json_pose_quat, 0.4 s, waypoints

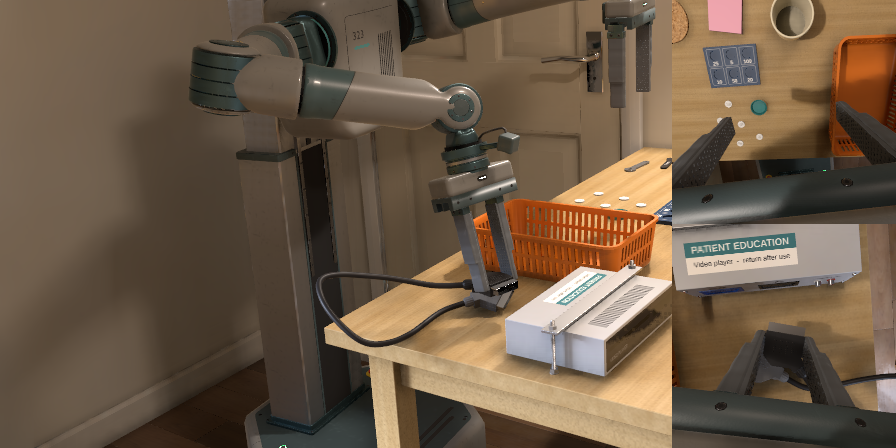R 605 -467 67, 24 -9 -97, -35 -94 0, 46. L 669 -22 260, 0 0 -100, 0 -100 0, 128. Camera 1199 -1677 594, -56 77 -30, 82 56 -10
{"right": {"position": [0.605, -0.467, 0.067], "rotation": [0.022, 0.976, -0.178, 0.127], "gripper": 0.046}, "left": {"position": [0.669, -0.022, 0.260], "rotation": [0.001, -1.000, 0.000, 0.001], "gripper": 0.128}}

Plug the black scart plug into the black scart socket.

{"right": {"position": [0.610, -0.468, 0.067], "rotation": [0.007, 0.990, -0.055, 0.129], "gripper": 0.036}, "left": {"position": [0.668, -0.022, 0.259]}}
